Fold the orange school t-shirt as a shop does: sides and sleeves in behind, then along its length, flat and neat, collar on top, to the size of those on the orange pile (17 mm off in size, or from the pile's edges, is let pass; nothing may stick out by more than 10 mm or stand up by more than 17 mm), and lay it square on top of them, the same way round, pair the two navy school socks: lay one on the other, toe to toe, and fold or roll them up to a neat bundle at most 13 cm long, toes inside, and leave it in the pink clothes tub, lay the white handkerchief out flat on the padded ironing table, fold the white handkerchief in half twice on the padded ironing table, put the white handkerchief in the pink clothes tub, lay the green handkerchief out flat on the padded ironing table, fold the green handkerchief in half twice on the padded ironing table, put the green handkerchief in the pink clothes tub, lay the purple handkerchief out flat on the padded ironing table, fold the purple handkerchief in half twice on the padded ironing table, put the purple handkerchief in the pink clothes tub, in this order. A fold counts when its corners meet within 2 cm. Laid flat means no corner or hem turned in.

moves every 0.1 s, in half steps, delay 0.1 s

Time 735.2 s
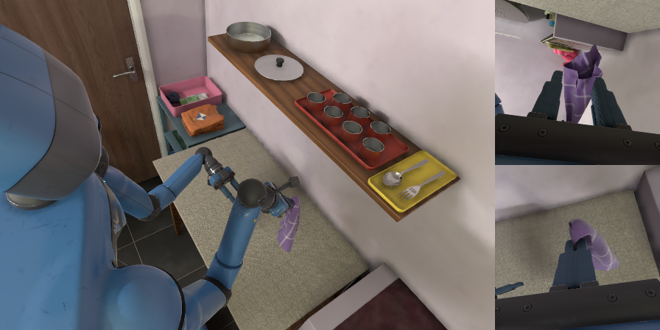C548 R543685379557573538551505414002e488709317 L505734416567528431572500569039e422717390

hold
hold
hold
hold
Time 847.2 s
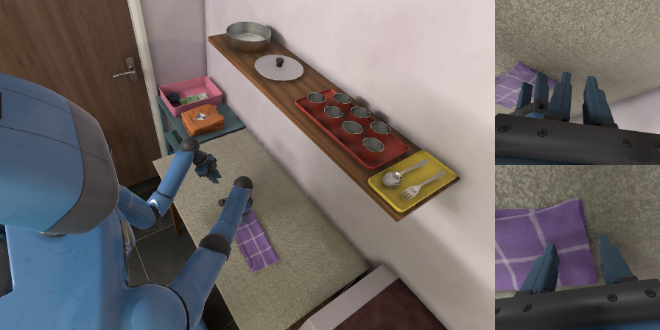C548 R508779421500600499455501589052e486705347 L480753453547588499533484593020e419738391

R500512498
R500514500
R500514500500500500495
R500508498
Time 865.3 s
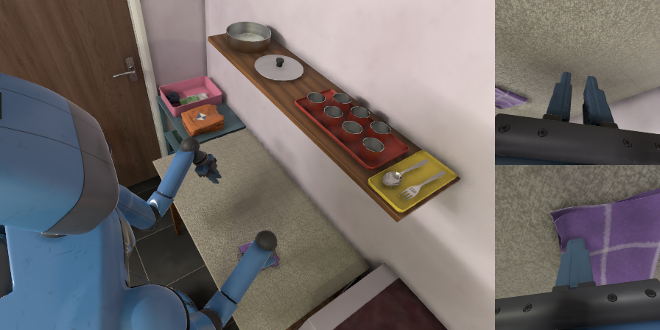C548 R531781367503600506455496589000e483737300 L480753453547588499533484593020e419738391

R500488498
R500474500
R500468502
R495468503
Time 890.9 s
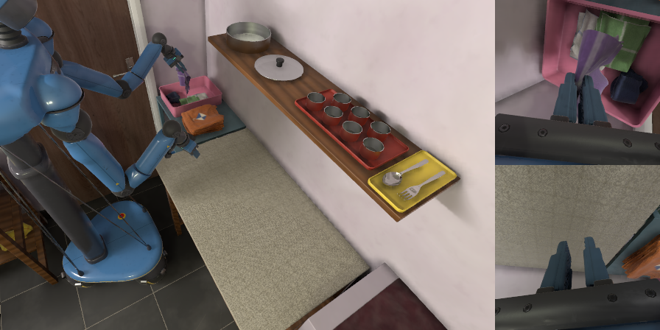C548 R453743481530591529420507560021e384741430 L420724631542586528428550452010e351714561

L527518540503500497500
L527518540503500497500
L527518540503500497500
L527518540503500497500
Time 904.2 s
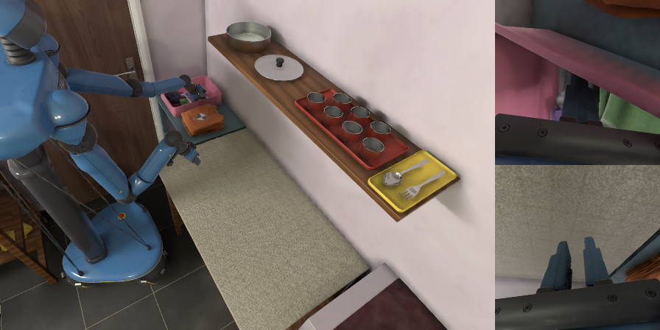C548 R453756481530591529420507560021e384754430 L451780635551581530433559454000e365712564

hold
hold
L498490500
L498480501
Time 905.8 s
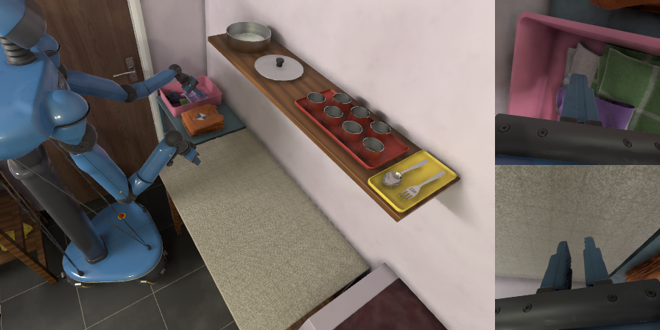C548 R453756481530591529420507560021e384754430 L442767634560578516437559450000e355722564

L484498492491502502500
L467496483483504504500
L462496480482506506500
L462496480482506506500
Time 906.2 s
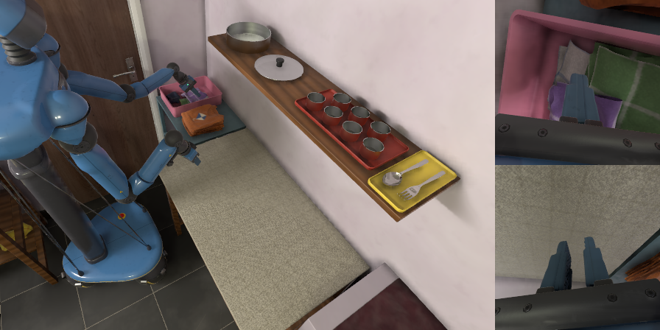C548 R453756481530591529420507560021e384754430 L437767632559580508434553447000e353723565

L462496480480506505500
L466496481482506506500
L478498488489504503500
hold
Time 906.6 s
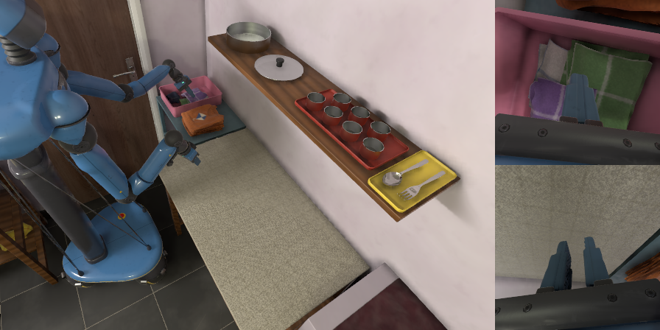C548 R453756481530591529420507560021e384754430 L429766627556583494430543443000e350723566

hold
hold
L514506503510498502500
L527514507519494505500
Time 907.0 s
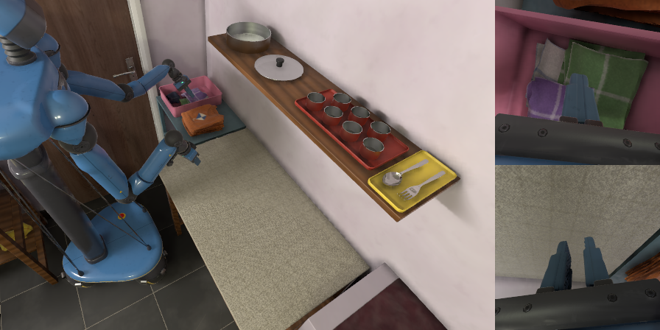C548 R453756481530591529420507560021e384754430 L429766628555583495430543443000e350723566

L531518508521494507500
L532516510521494507500
L532514512523494506500
L531516510523494506500
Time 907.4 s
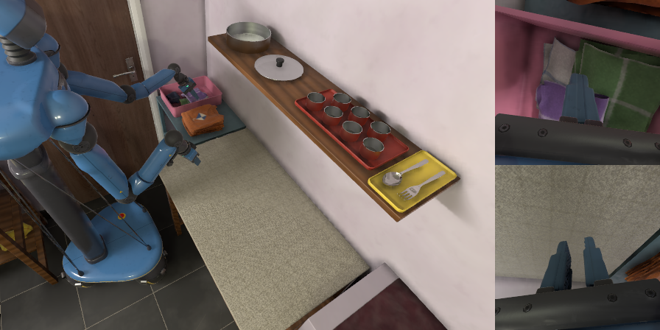C548 R453756481530591529420507560021e384754430 L437770630551585511430549448000e354723563

L529514507521492507500
L527514509519494507500
L519514507514496503500
L508516502
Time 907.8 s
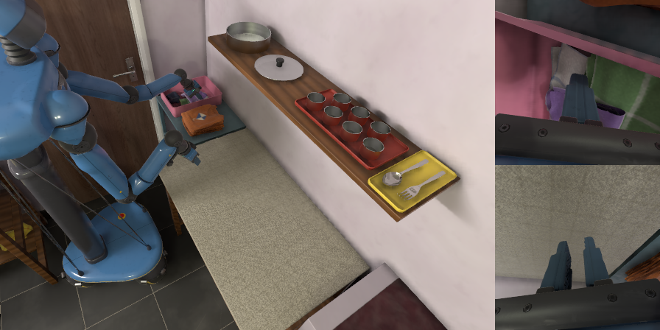C548 R453756481530591529420507560021e384754430 L443774632546585526430552452000e359722560

L502516500
L502516500
L502516500
L502514500
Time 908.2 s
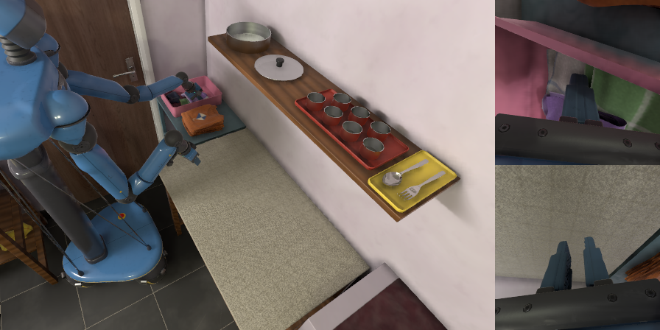C548 R453756481530591529420507560021e384754430 L444778632546585527430553452000e360721560

L503508497
L503502495
L503500495
L504500493
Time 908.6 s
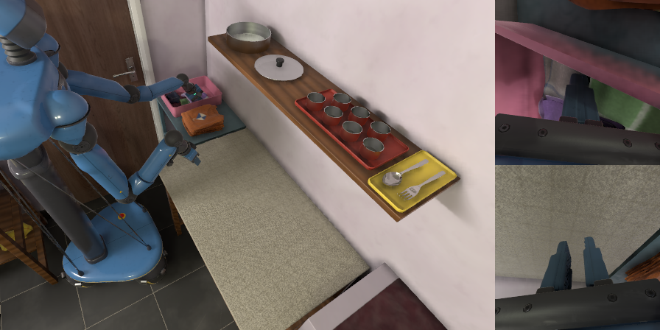C548 R453756481530591529420507560021e384754430 L445779631546585527430553452000e361720560

L504500493
L504500493
L504500493
L504500493
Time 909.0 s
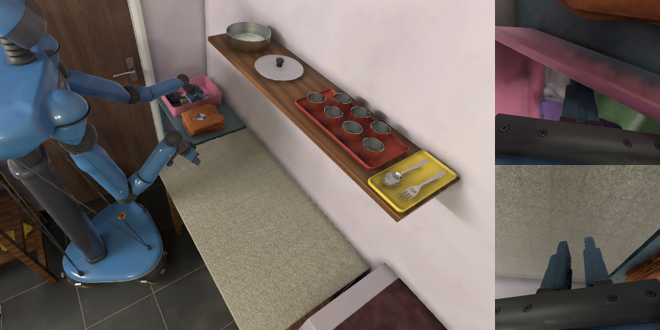C548 R453756481530591529420507560021e384754430 L445779630546585527430553452000e361721559

L503500495
L503498495
L501488496
L498478500
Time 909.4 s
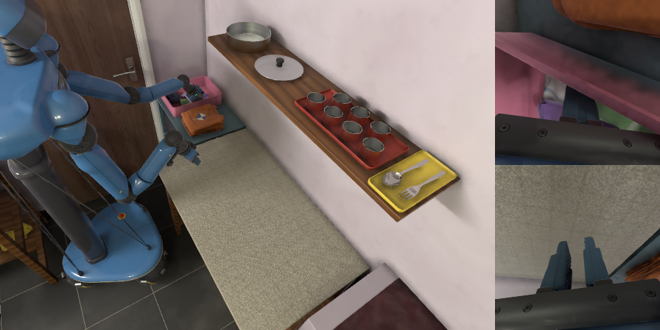C548 R453756481530591529420507560021e384754430 L446779629546585527430553452000e361721559

L496474501
L494474500498500500500
L486476505493502494500
L479478509486506490500
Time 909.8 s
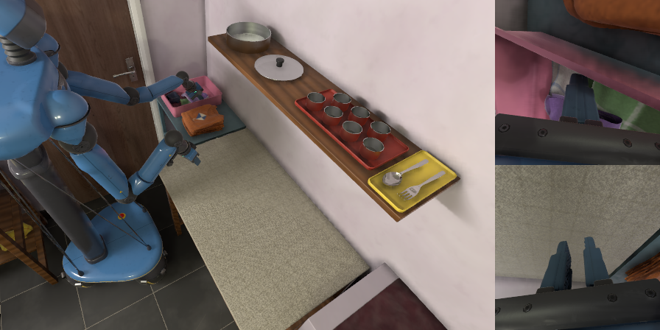C548 R453756481530591529420507560021e384754430 L445773629547584525431553451000e359723559

L475480510484506490500
L473478510485506488500
L471478507483506487500
L475478508484506490500
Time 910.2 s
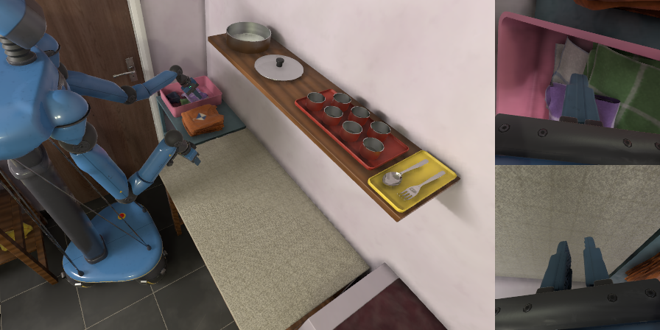C548 R453756481530591529420507560021e384754430 L439769631555583514433553449000e355723562

L486488505491504494500
L496496501
hold
hold
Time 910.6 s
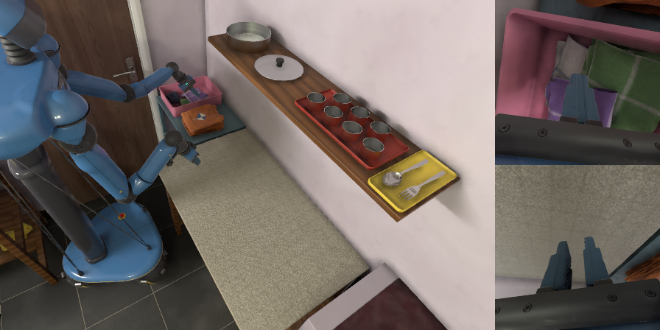C548 R453756481530591529420507560021e384754430 L437767632558581508434553447000e353723565

L513510505507496504500
L529520509515494506500
L537520509519494505500
L534520511521494507500
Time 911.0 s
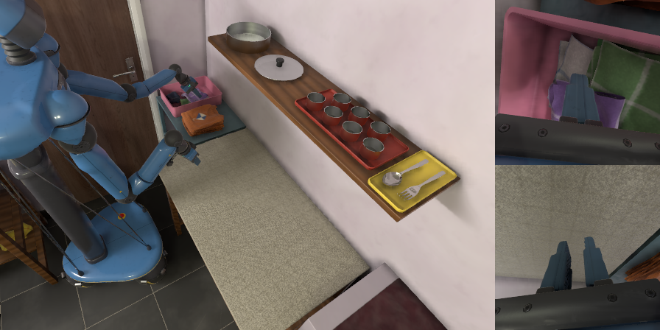C548 R453756481530591529420507560021e384754430 L441769633556582515434555449000e355722564

L532522510521494507500
L531520510519494505500
L519518505512496503500
L510516502
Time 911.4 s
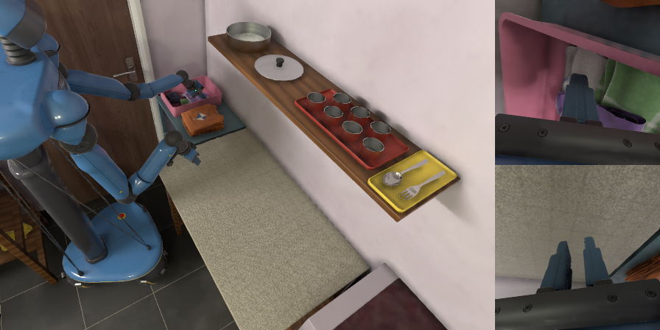C548 R453756481530591529420507560021e384754430 L448775635551581530433559455000e362717562

L501516502
L501516502
L503516503
L504514501
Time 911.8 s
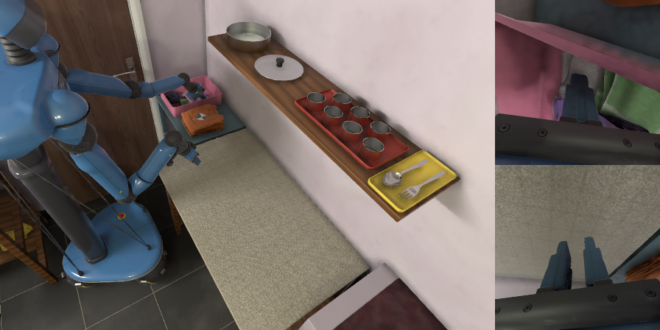C548 R453756481530591529420507560021e384754430 L449778636551581530433559455000e363715563

L503508497
L504502493
L504500493
L504498493
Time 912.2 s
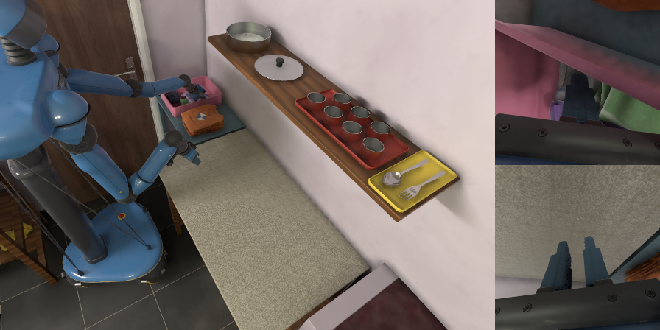C548 R453756481530591529420507560021e384754430 L450780635551581530433559455000e364713564

L504500493
L504500493
L504500493
L504500493
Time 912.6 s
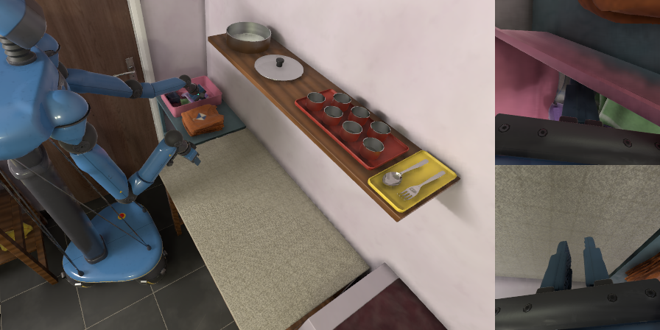C548 R453756481530591529420507560021e384754430 L451780634551581530433559454000e364714563

L504500493
L504498493
L501488496
L498478500
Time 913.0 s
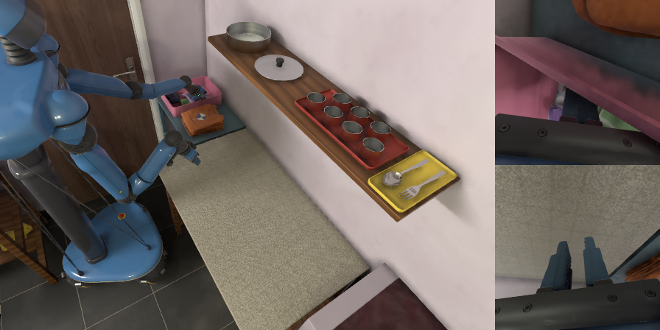C548 R453756481530591529420507560021e384754430 L452779632551581530433559455000e364715562

L496474501
L491474502
L485476502495502497500
L478478505489504493500
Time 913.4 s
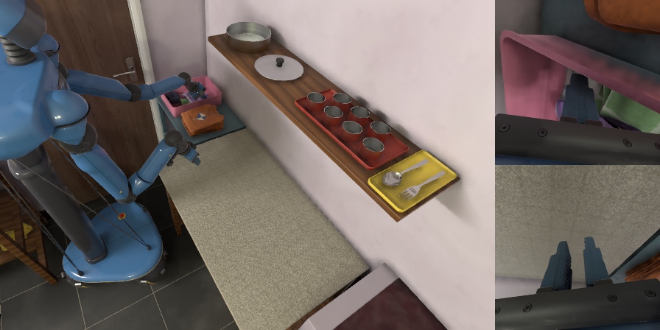C548 R453756481530591529420507560021e384754430 L450774633551581529433559454000e363718561

L474478506488504491500
L472480505488504491500
L472480503486506490500
L474480504487506493500
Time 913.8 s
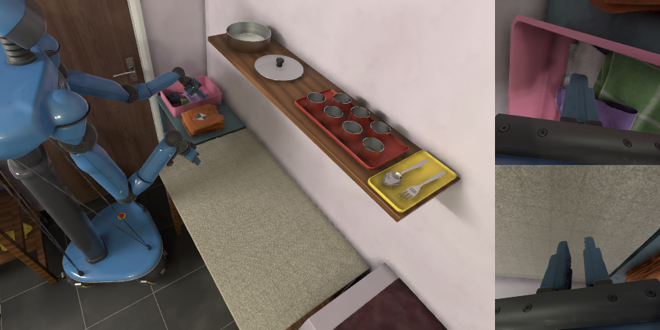C548 R453756481530591529420507560021e384754430 L444769634557579520436559451000e357721562

L485488502493504496500
hold
hold
L478486490493500502510
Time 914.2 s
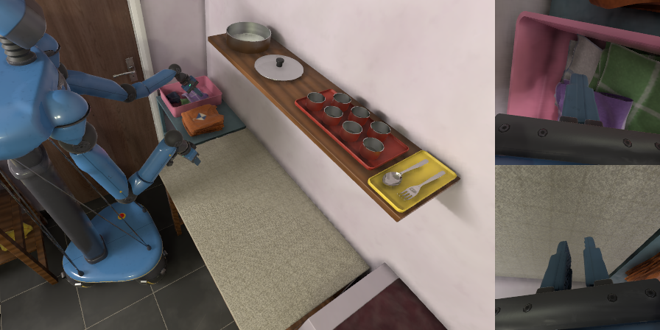C548 R453756481530591529420507560021e384754430 L442767634560579515436558450000e355722564

L455474482488502507513
L447468480487504509500
L449468481485504509520
L449470481485504509500
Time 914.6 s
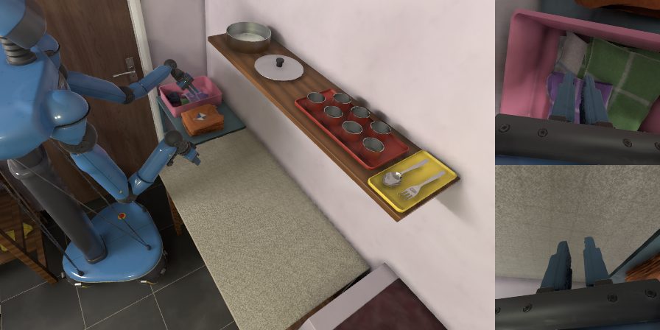C548 R453756481530591529420507560021e384754430 L433762630556582508433551447019e351725564

L453470482485504509500
L472482489
L491494496
L499500498
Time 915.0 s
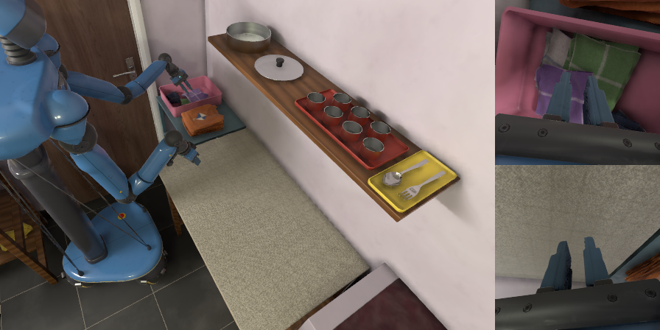C548 R453756481530591529420507560021e384754430 L425757628553585500429544444020e348726565

hold
L498496500502500500508
L485482494512498503500
L470468486521494507517
L465460483525492506500
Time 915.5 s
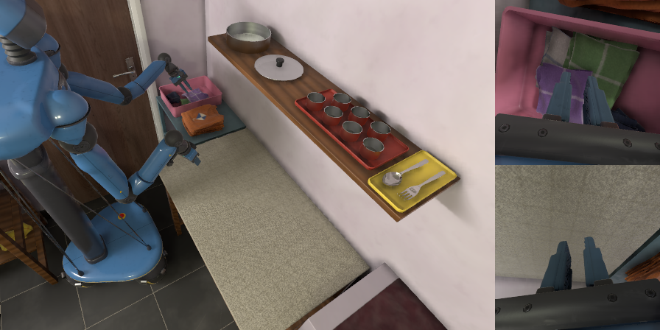C548 R453756481530591529420507560021e384754430 L422754627551586506429546446021e347730561

L465458483525492506517
L467458483525492508500
L465460483525494506505
L455464472520500503500
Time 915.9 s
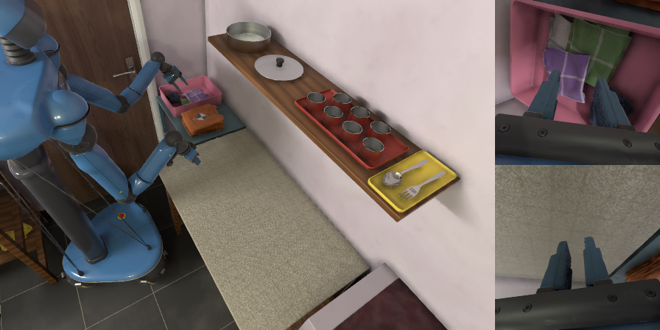C548 R453756481530591529420507560021e384754430 L416746623546586523430551451045e345735555

L447468458511504499505
L442470452507506496500
L442470452507506496505
L441470454509506496500
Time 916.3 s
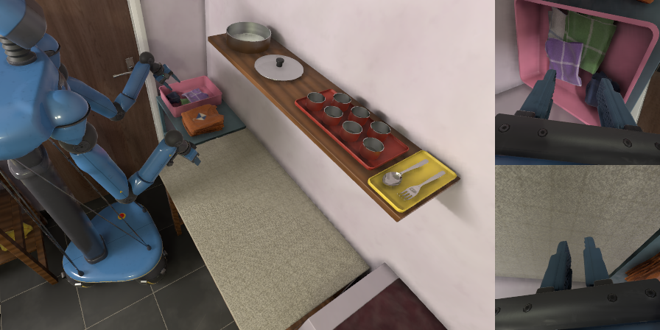C548 R453756481530591529420507560021e384754430 L404739615547582532429557458055e339742548

L447474456507506496500
L468484471503504497500
hold
R500500500
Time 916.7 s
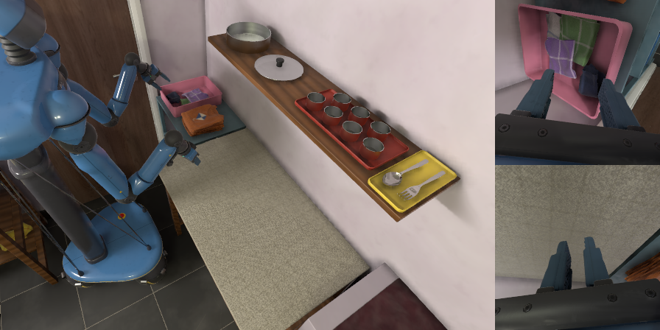C548 R453756481530591529420507560021e384754430 L394733606551579535430562464060e332746542

hold
hold
hold
hold
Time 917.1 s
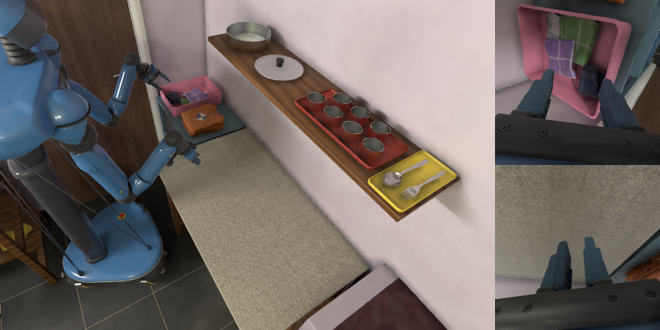C548 R453756481530591529420507560021e384754430 L394733606551579534430561464060e332746542

hold
hold
hold
hold
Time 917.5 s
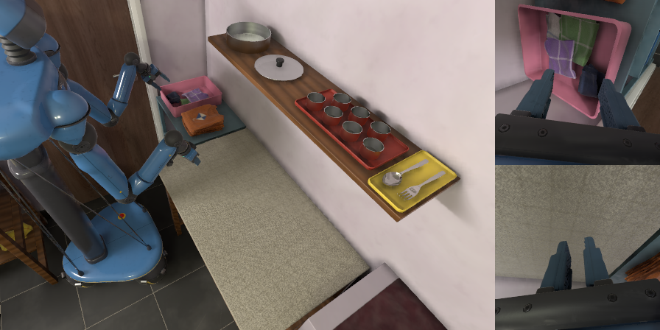C548 R453756481530591529420507560021e384754430 L394733606551579534430561464060e332746542

hold
hold
hold
hold
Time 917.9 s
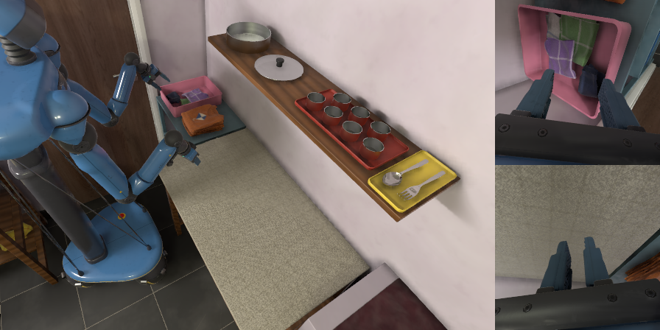C548 R453756481530591529420507560021e384754430 L394733606551579534430561464060e332746542

done
